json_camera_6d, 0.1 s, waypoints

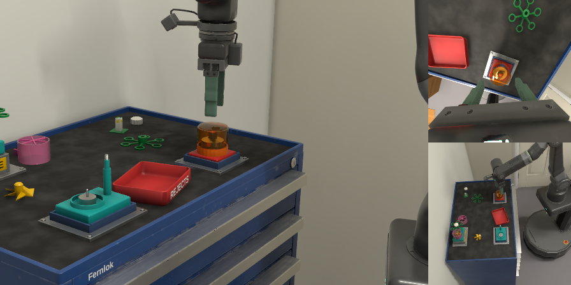R 1 -70 1300, -3 95 30, 16 -29 94, 69. Base. Camera 445, 3 -95 -31
{"arm": {"position": [0.001, -0.070, 1.300], "rotation": [-0.987, -0.078, 0.142, 0.159, -0.294, 0.942], "gripper": 0.069}, "base": [0.000, 0.000, 0.000]}

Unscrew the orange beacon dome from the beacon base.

{"arm": {"position": [0.001, -0.070, 1.300], "rotation": [-0.987, -0.077, 0.140, 0.157, -0.294, 0.943], "gripper": 0.069}, "base": [0.000, 0.000, 0.000]}
